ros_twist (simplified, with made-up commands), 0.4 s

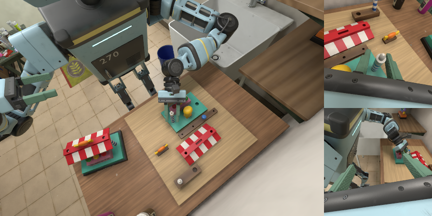R 267 -258 351, -5 92 -38, 96 14 22, 110. L 487 32 93, 63 -48 -61, -60 -80 0, 34. Base. Camera 710 -67 682, -44 14 -89, 53 84 -13

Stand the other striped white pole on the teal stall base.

right_twist: {linear: {x: 0.000, y: 0.000, z: 0.000}, angular: {x: 0.00, y: 0.00, z: 0.00}}
right_gripper: {position: 0.110}
left_twist: {linear: {x: -0.003, y: 0.003, z: 0.004}, angular: {x: 0.00, y: 0.00, z: 0.00}}
left_gripper: {position: 0.034}
cmd_vel: {linear: {x: 0.000, y: 0.000}, angular: {z: 0.000}}
